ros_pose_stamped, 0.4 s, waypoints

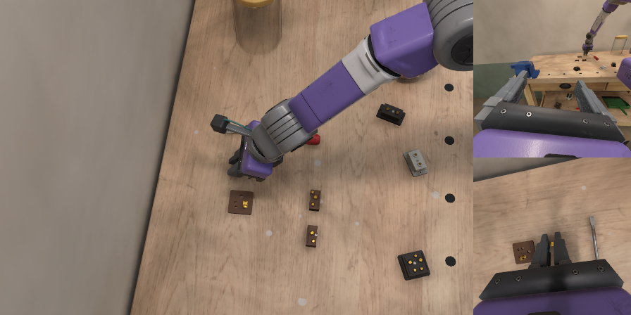R 130 -787 24, 2 -44 -90, -100 -2 -1, 13. L 410 48 217, 11 -99 -7, -96 -9 -28, 94. Camera 482 -663 970, -36 -12 -92, -14 99 -8
right_pose: {position: {x: 0.1304, y: -0.7867, z: 0.0239}, orientation: {x: 0.696, y: -0.681, z: 0.165, w: 0.157}}
right_gripper: {position: 0.0129}
left_pose: {position: {x: 0.4098, y: 0.0483, z: 0.2167}, orientation: {x: 0.471, y: -0.559, z: 0.567, w: 0.380}}
left_gripper: {position: 0.0940}

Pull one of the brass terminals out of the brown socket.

right_pose: {position: {x: 0.1285, y: -0.7871, z: 0.0182}, orientation: {x: 0.697, y: -0.680, z: 0.161, w: 0.159}}
right_gripper: {position: 0.0239}
left_pose: {position: {x: 0.4100, y: 0.0483, z: 0.2166}, orientation: {x: 0.471, y: -0.559, z: 0.567, w: 0.380}}
